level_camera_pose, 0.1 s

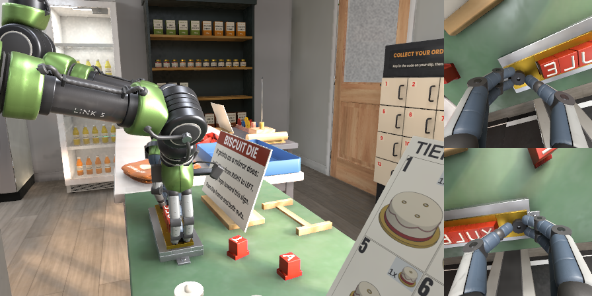R -86 284 576, 0 100 -1, 25 -1 -97, 16, tips 0 -17 145, 12 15 146, -12 17 147. L -140 284 745, 1 100 1, -20 1 -98, 16, tips 0 20 145, 12 -13 147, -12 -13 146. Base. Camera 328, 0 21 98, 100 2 0
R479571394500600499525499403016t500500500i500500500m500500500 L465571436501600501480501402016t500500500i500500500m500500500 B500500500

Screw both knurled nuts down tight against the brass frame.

R479571394500600499465499406001t500510496i500493498m500490497 L465571436500600499428500431001t500492497i500512495m500509497
